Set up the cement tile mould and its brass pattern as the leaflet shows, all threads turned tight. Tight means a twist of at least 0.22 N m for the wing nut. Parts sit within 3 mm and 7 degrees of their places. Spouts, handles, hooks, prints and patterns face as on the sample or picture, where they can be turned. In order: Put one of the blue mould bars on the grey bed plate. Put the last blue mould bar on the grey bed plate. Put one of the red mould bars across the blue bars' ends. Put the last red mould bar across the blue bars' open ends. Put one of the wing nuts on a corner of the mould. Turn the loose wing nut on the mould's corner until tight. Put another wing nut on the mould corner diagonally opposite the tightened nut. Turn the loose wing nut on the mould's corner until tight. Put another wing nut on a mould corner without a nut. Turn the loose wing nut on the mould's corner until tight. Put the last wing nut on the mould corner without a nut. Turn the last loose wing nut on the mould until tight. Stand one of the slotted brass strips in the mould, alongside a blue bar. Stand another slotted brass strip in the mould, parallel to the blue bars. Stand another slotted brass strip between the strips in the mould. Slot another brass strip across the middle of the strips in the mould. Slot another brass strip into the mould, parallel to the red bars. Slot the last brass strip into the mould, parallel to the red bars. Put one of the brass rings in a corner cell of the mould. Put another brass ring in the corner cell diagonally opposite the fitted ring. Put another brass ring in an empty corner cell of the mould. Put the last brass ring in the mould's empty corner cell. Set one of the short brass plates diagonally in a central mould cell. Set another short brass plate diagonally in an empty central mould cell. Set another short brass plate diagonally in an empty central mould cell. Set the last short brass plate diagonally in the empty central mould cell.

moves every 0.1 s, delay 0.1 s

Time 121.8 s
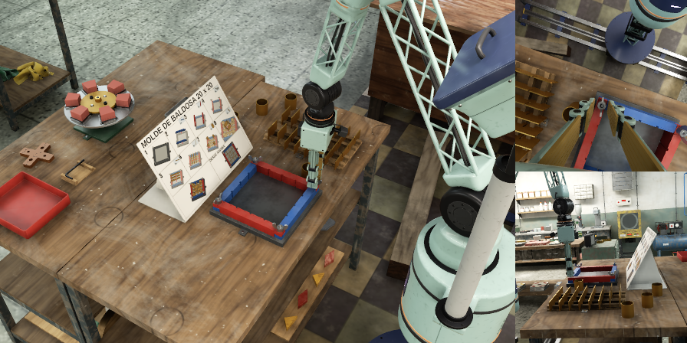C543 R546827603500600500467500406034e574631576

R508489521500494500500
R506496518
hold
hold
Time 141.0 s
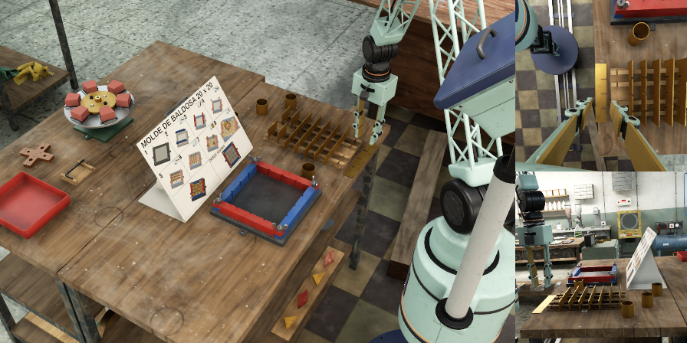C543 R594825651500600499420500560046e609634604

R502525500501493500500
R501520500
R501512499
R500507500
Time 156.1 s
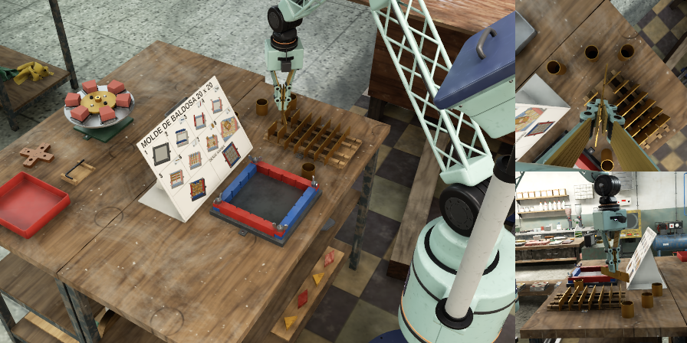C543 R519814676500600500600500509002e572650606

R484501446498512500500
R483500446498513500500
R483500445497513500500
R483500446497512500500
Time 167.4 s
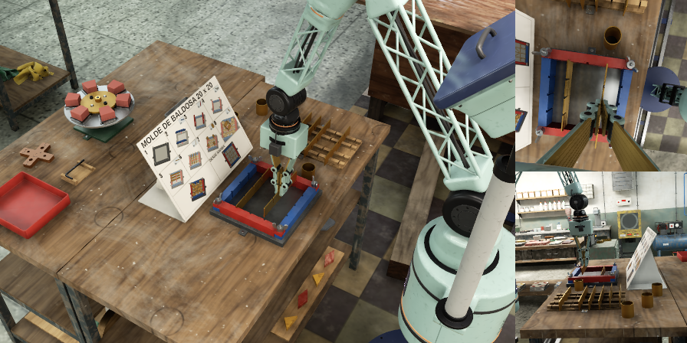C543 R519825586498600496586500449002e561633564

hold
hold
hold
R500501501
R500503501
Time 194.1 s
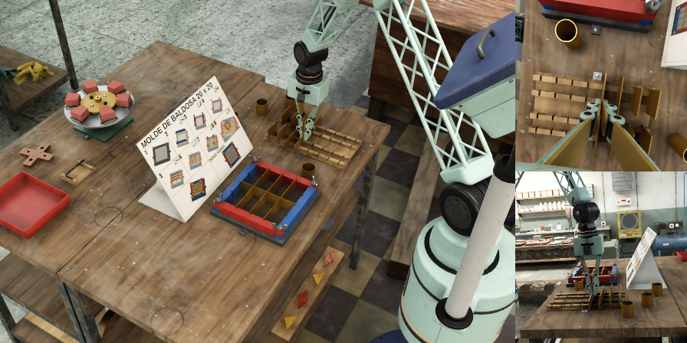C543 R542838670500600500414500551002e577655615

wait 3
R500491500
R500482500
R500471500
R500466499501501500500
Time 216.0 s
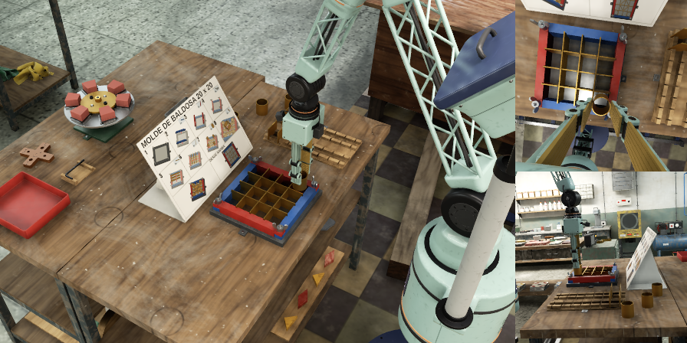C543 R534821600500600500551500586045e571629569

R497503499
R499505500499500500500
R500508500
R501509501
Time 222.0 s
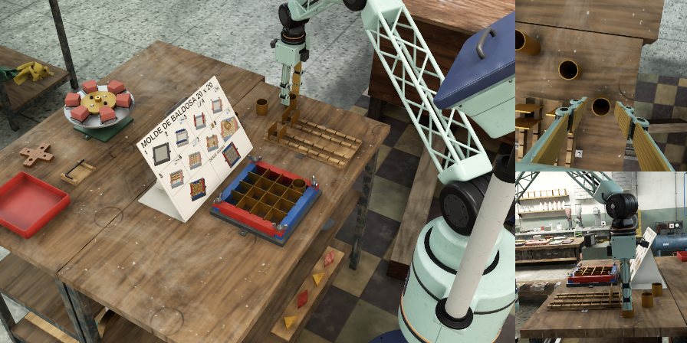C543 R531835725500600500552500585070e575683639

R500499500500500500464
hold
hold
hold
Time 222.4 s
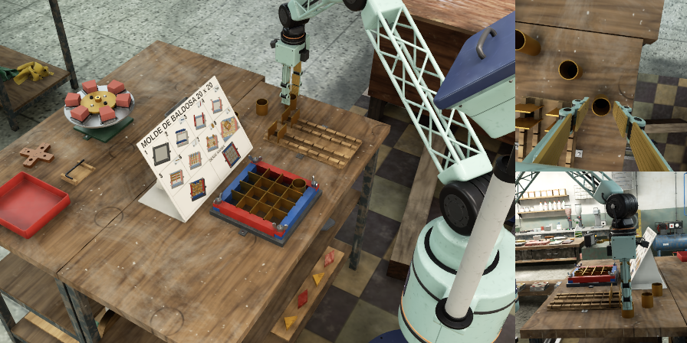C543 R531835725500600500552500585048e575683639

hold
hold
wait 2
R500491500
R500479498
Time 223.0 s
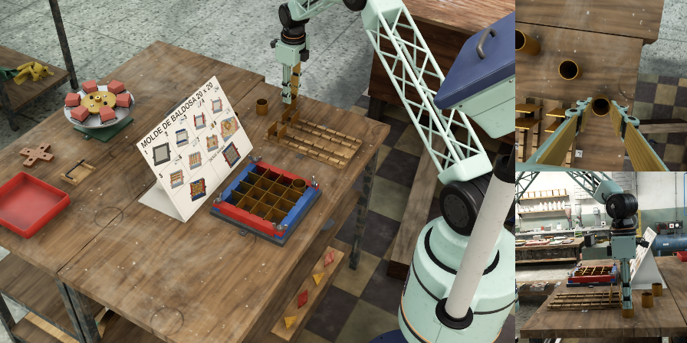C543 R531835725500600500552500585045e575683639

R498464493
R495456486
R490458473
R485466461
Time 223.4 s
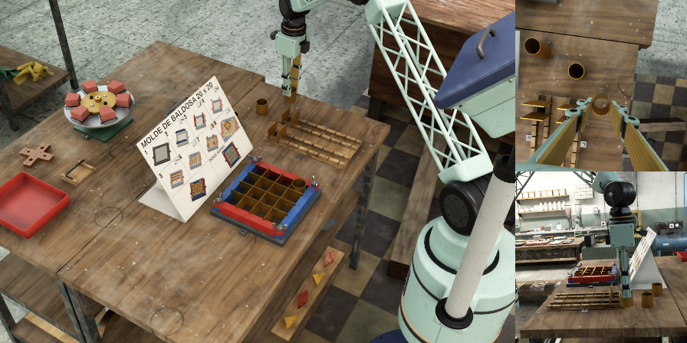C543 R530820722499600501552500585045e577671631

R481479452
R481489448
R480496445
R480499445
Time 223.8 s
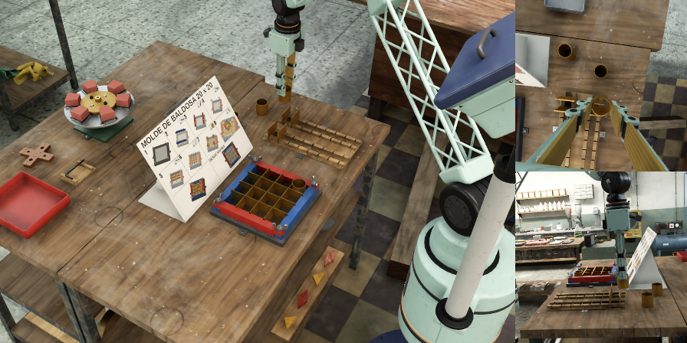C543 R523813702500600502552499585045e573659617

R480499445
R480500446
R480500446498499500500
R479500446
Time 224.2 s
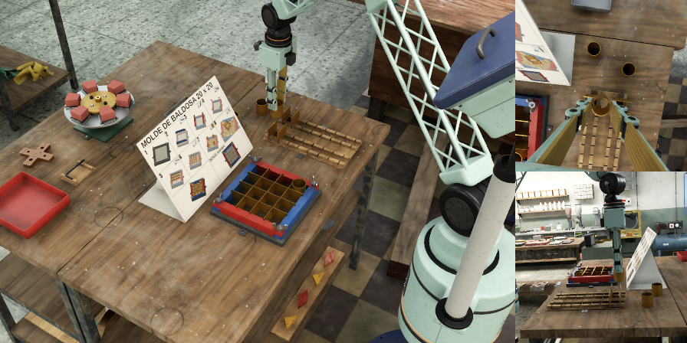C543 R515812679500600502552499585045e569651605

R480500446
R480499446
R480499445
R479500446
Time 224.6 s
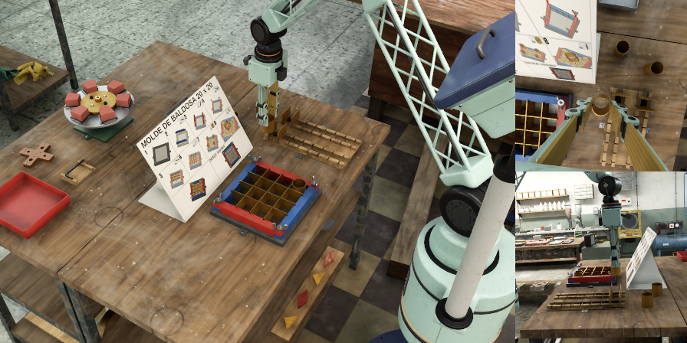C543 R507812657500600502552499585045e564645592

R479500446
R480500446
R480500446
R480499446
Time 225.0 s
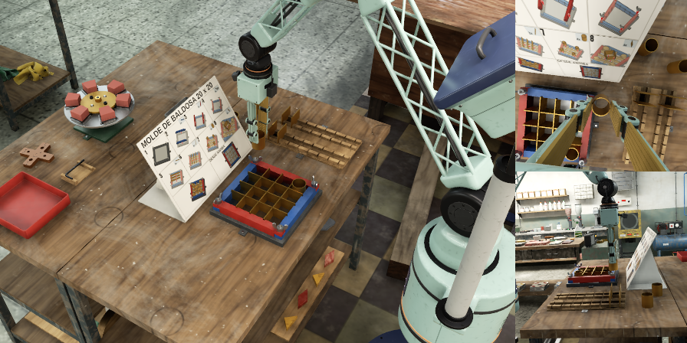C543 R499812638500600502552499585045e560642583

R479500446
R480500445
R479500445
R480500446
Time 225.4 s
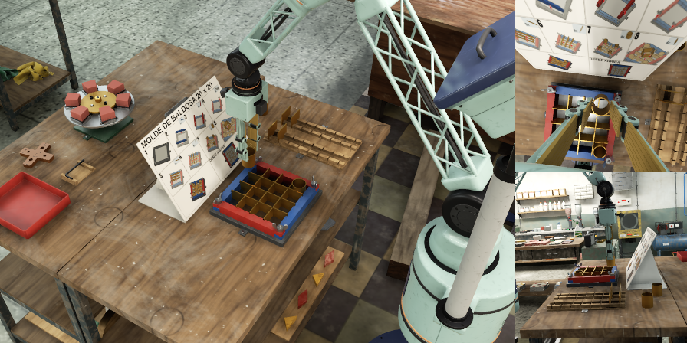C543 R490812612500600502552498585045e554638567

R480500448
R481501451498499500500
R485505461
R489510473
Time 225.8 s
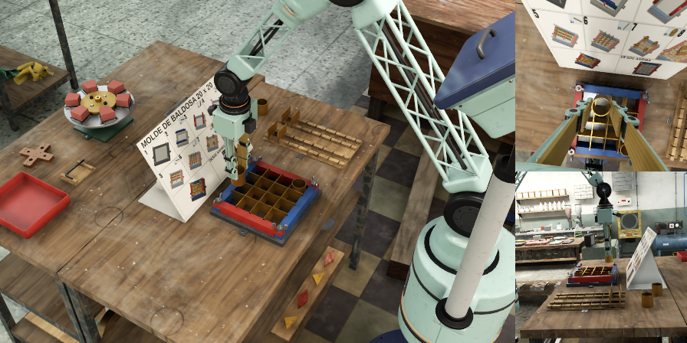C543 R483812591501600502551498586045e550637556

R494515487
R498515496
R500511500
R500505501
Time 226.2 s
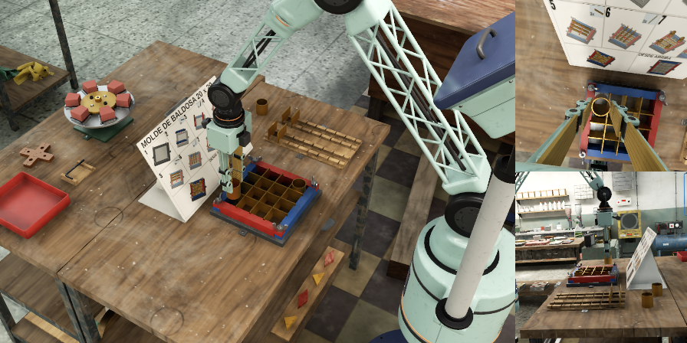C543 R481818586501600500551499586045e546640557

hold
hold
hold
R500502499
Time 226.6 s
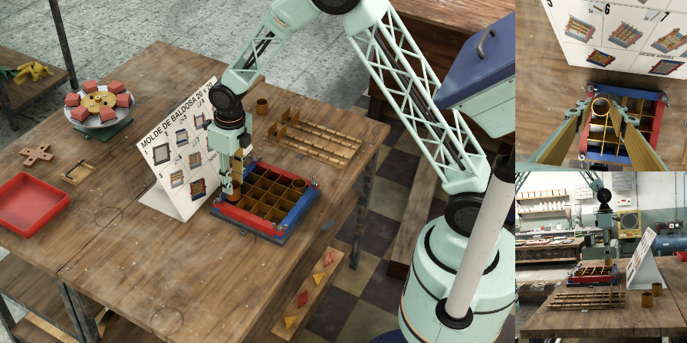C543 R481819586500600500551500586045e546640557

R500504499
R500505499
R500505500
R502504500
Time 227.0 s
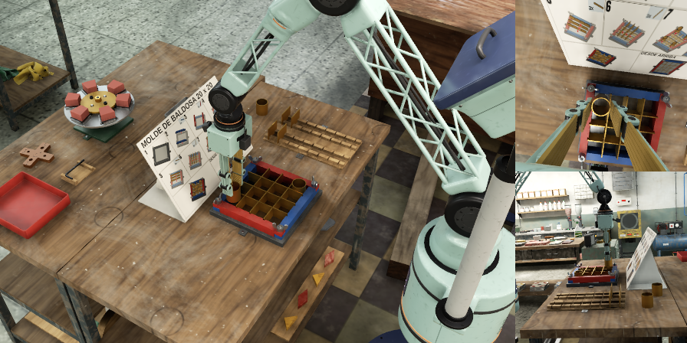C543 R481821586500600500551500586045e544641557

R503503501
R503503501
R501505500
R500508500
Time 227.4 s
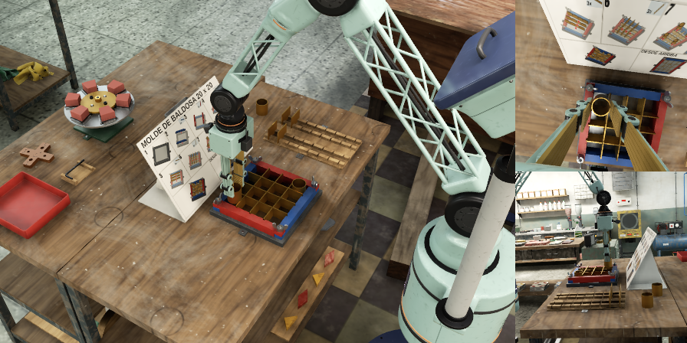C543 R482823586500600500551500586045e544642558

R499509500
R499511500
R498512500
R499511500
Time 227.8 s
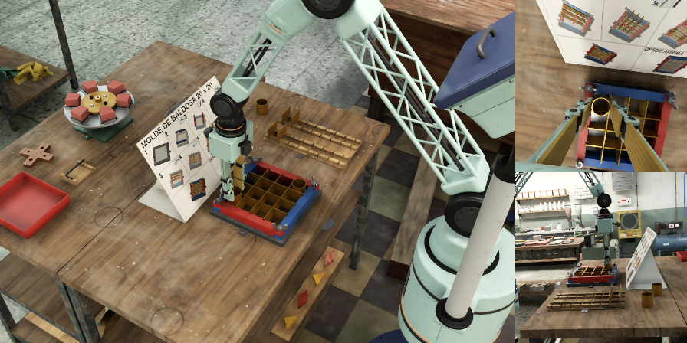C543 R481827586500600500551500586045e541645559

R500509500
R500505499
R500503500
hold
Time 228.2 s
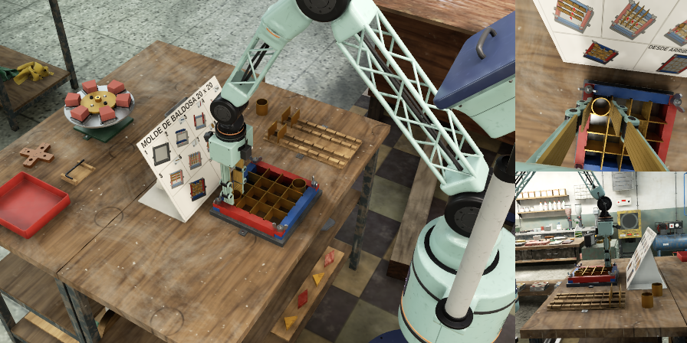C543 R481830586500600500551500586045e539646560

hold
R500500500
hold
hold
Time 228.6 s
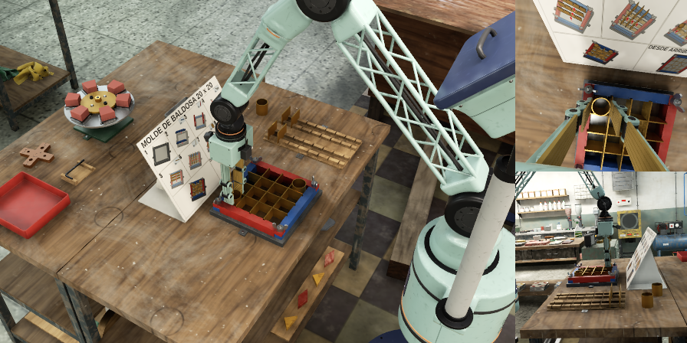C543 R481830586500600500551500586045e540646560

hold
R500500500500500500511
hold
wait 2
R500497500
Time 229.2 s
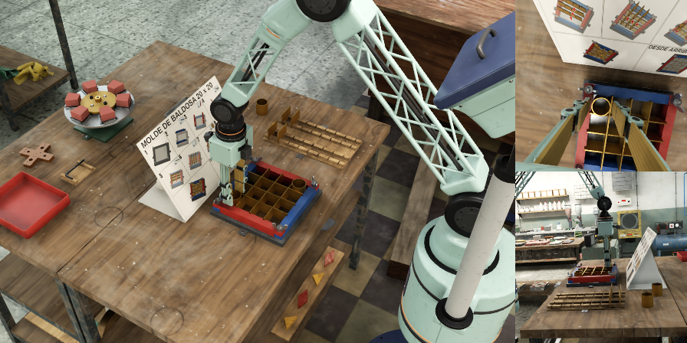C543 R481830586500600500551500586056e539646560

R500489501
R502482505500500500514
R505483516
R509490529
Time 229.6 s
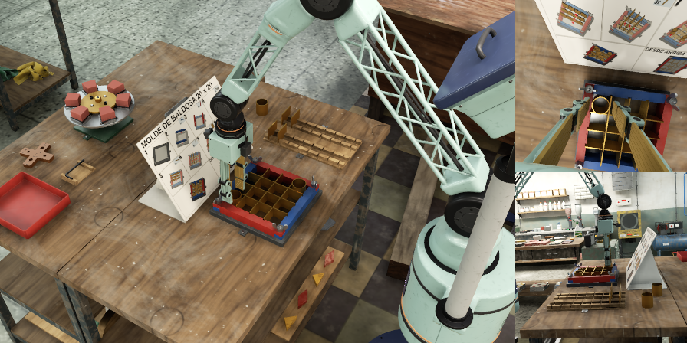C543 R482825588500600500551500586070e543643560

R512496543
R515498551
R516500556
R516501557
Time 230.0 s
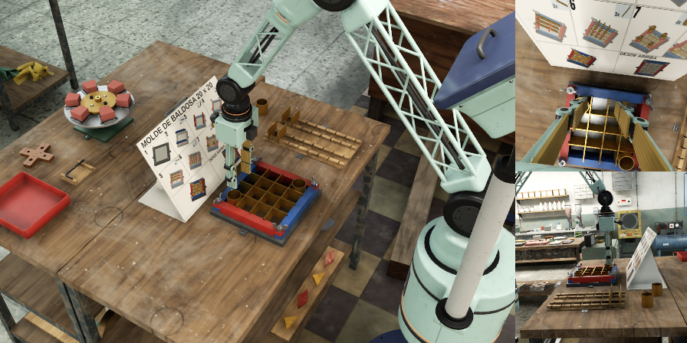C543 R487823606500600499551501586070e548644571

R517501556
R516500556
R516500557502501500500
R516501556
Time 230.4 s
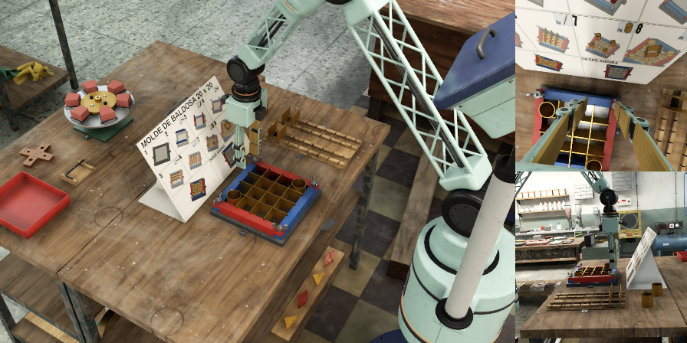C543 R493823629500600498551501586070e553648585

R516501556
R516500557
R516500557
R516501557
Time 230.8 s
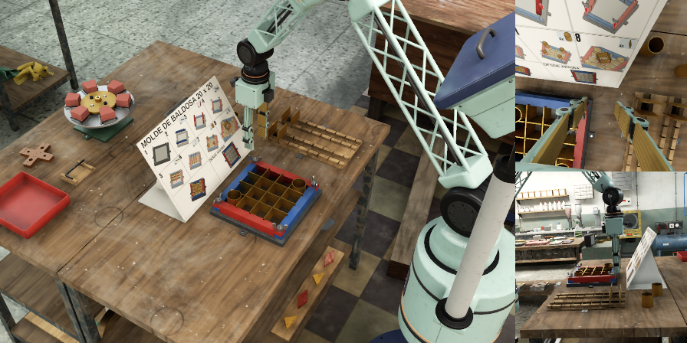C543 R500823652500600498552502586070e558653598

R514501557
R511500557
R506501558
R498501556
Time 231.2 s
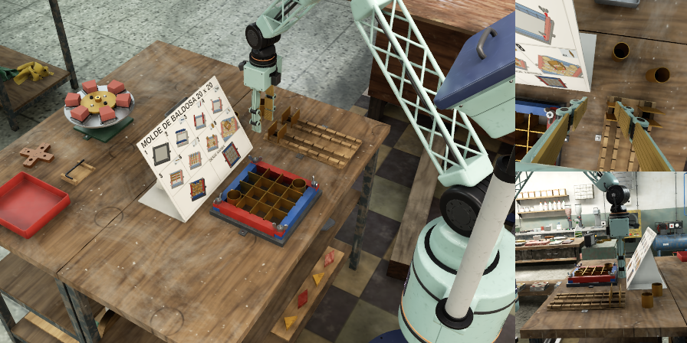C543 R504823672500600498552502586070e561658607

R487501552
R474501541
R459501526
R449501512
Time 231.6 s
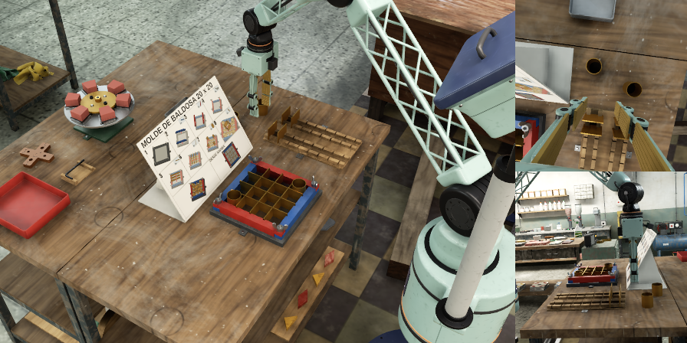C543 R498823695500600498552502586070e556674620

R446502504
R453504500
R468508500502501501500
R482509499
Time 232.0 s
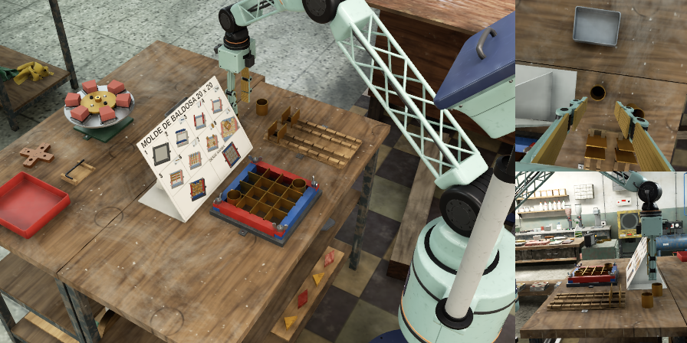C543 R481823697501600499552500586070e547682619

R493507499
R496503499
hold
hold
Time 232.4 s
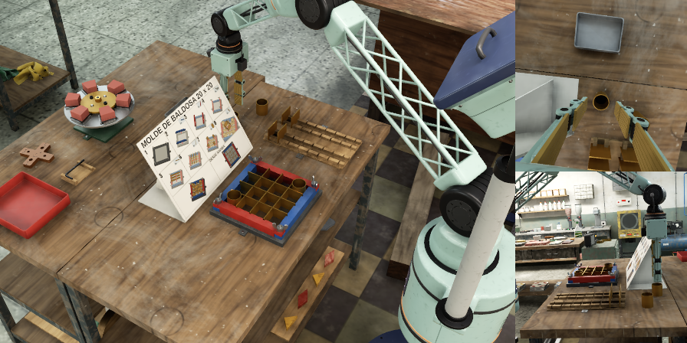C543 R476826697501600500553500585070e545685619

hold
R500509500
R500519500
R500524500
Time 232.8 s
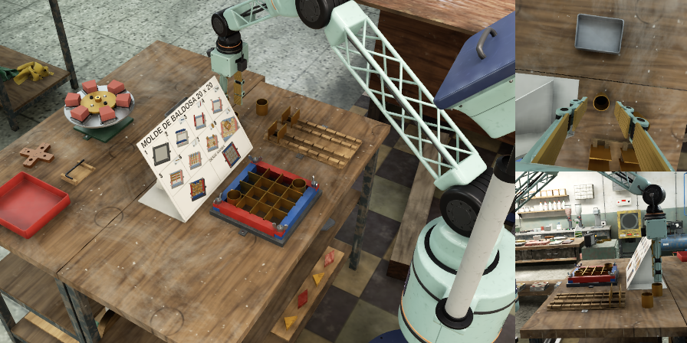C543 R476828697500600500553500585070e544687620

R500520500
R500511500
hold
hold
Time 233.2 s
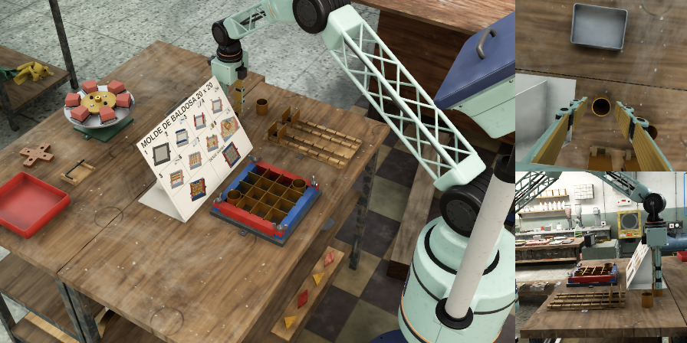C543 R476835697500600500553500585070e543690621

R500499500500500501464
hold
hold
hold
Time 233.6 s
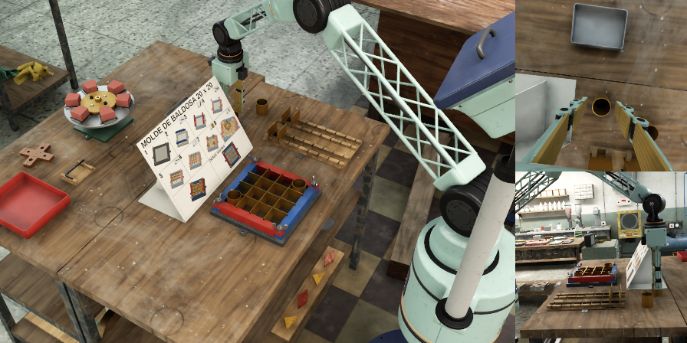C543 R476835697499600500552500585065e543689621

R500500500
hold
hold
hold
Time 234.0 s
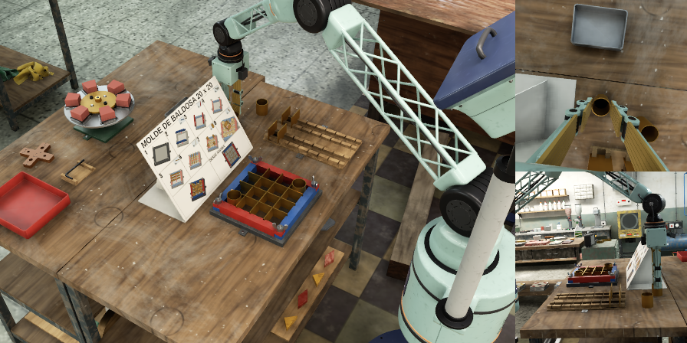C543 R476835697499600500553500585045e543689621

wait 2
R500490500
R501479500
R503463499
R506456499
R513456497
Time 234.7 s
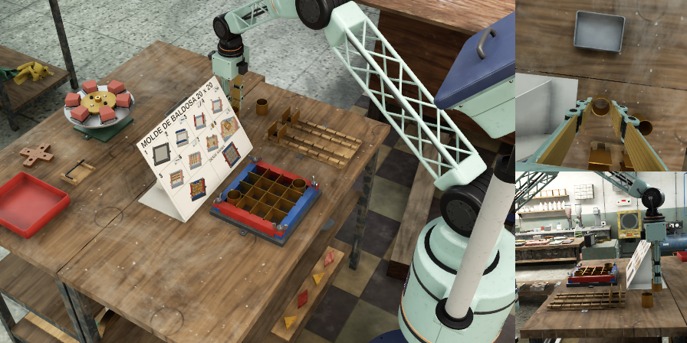C543 R476825696499600501553500585045e547681618

R520464495499502499500
R525479490499503499500
R526491483499503499500
R525499468499504499500
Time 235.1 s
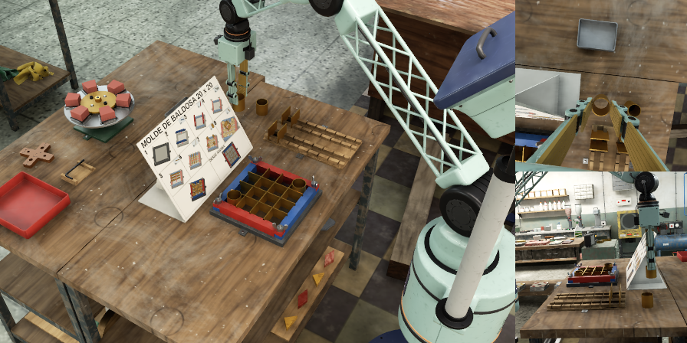C543 R485812694499600501555500584045e554670614

R521500455500504499500
R516498446500505499500
R512498444499505498500
R510499443498505498500
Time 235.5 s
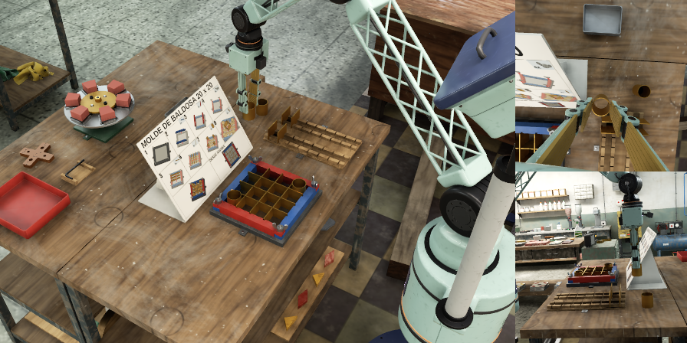C543 R493812675498600502560499580045e558655602

R508500444497504498500
R507500444497504499500
R506500443498504499500
R506499443498504499500
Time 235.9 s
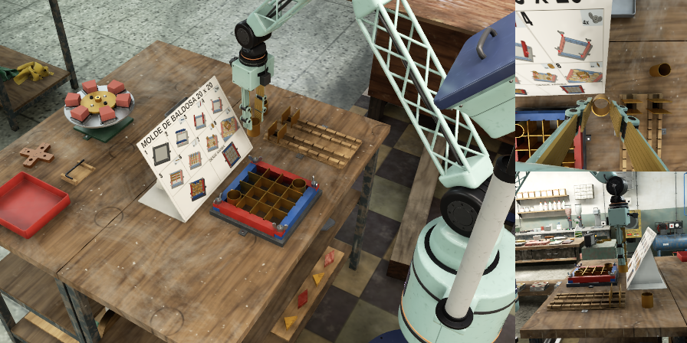C543 R497813652499600502565499576045e560646589

R507499443498505499500
R506499446498504499500
R506501450498504500500
R505505461498503499500
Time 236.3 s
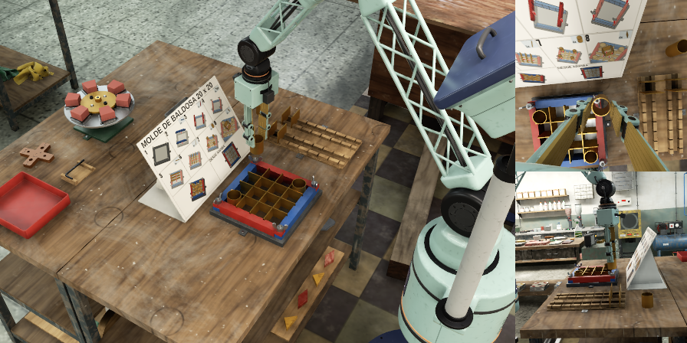C543 R500812629499600502570499572045e561638577

R503510473497502499500
R500515487
R499515496
R499511500
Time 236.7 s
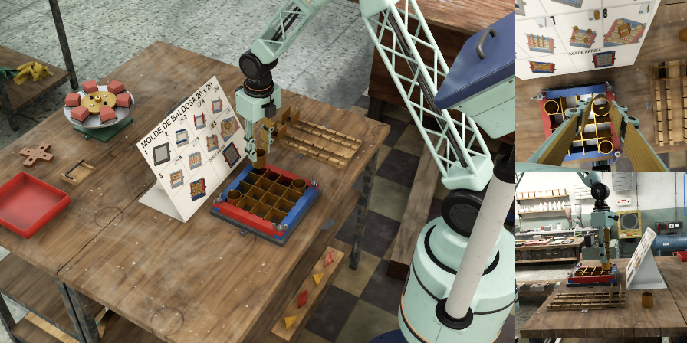C543 R501817619500600500572500570045e558640576

R500505500
hold
hold
hold
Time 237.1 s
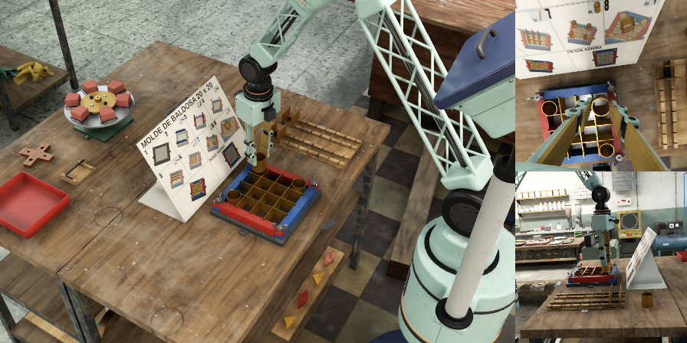C543 R501819619500600500571500570045e557640576

R500502500501500500500
R500504500
R500505500
R500505500
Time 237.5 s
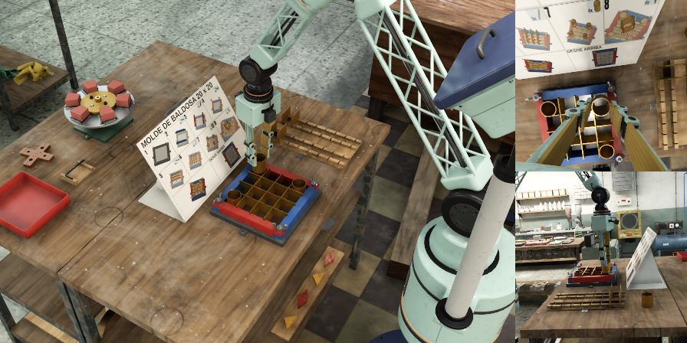C543 R501820619500600501572499570045e557641577

R500504498
R500503497
R501503497
R500505499
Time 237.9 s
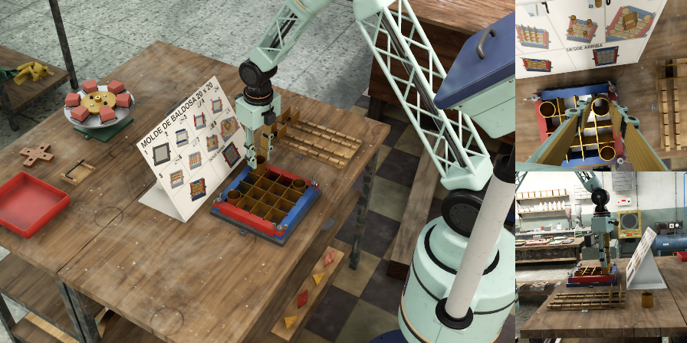C543 R501822618500600501571499570045e556641577

R500508501
R500509501
R500511501
R500512501
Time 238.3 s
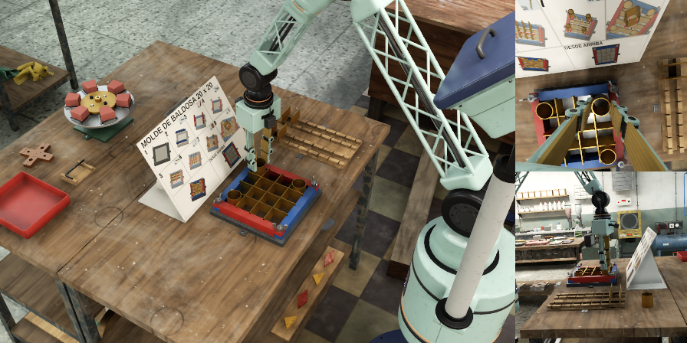C543 R501826619500600500571500570045e554644578

R499511501
R500509500
R500505500
R500503500
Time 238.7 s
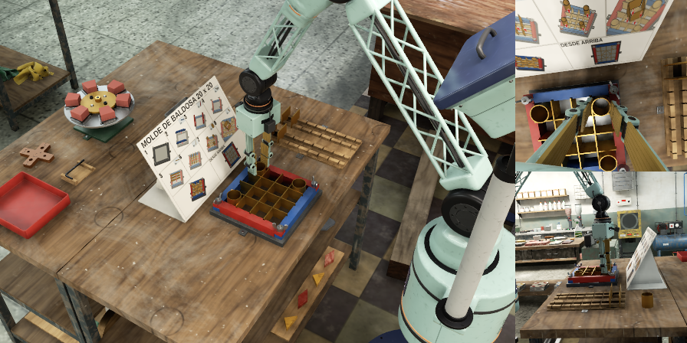C543 R501830619500600501571499570045e552646580

R500501500
hold
hold
R500500500
hold
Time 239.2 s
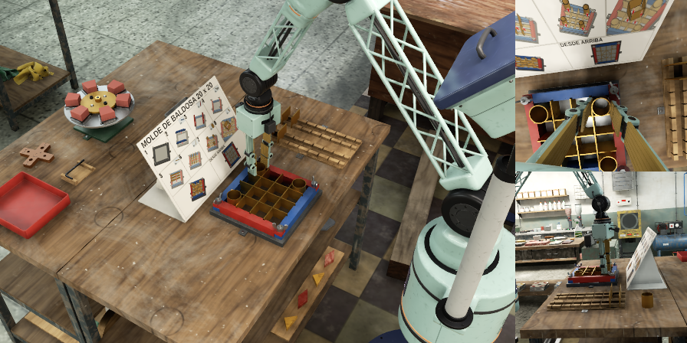C543 R501830619500600501571500570045e552646580

hold
hold
R500500500500500500511
hold
hold
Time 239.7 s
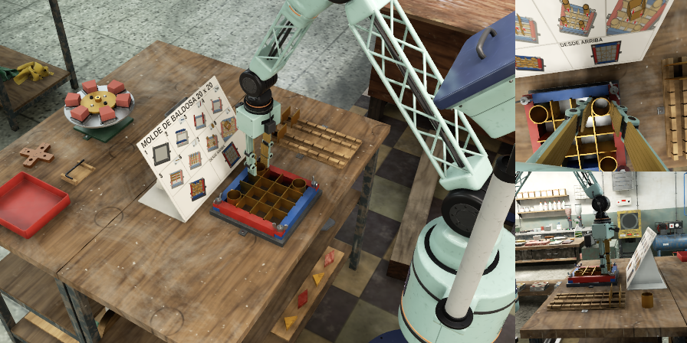C543 R501830619500600501571500570046e552646580

hold
R500497500
R500489501
R500483505500500500514
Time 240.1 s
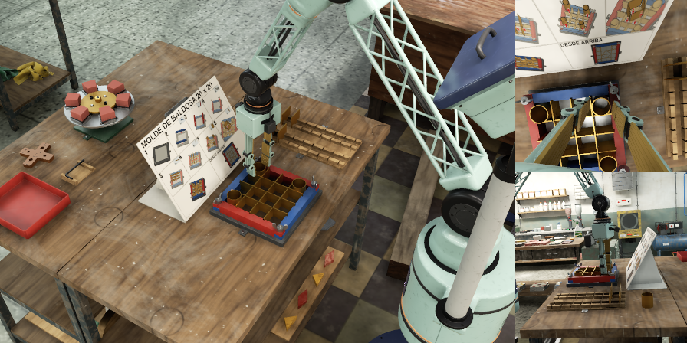C543 R501828619500600501571500570056e553645579

R500483514
R501489527
R501495540
R502498550
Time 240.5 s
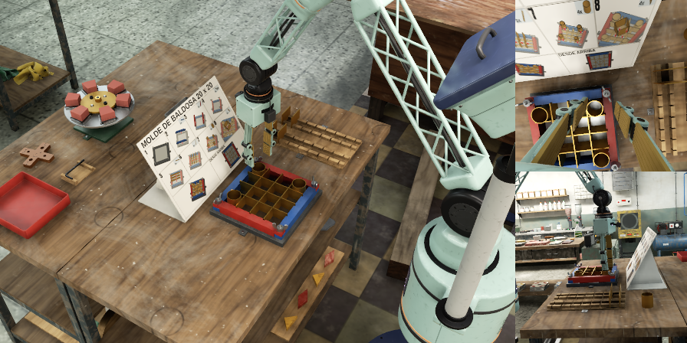C543 R501823629500600500571500570070e556644583

R502501555500501500500
R502501557
R502501556
R501501556
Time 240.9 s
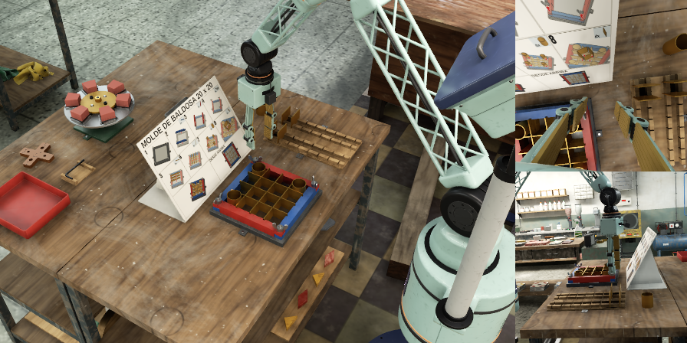C543 R501823652500600499572501569070e558652596

R502500556
R501500557
R502501557
R502501556
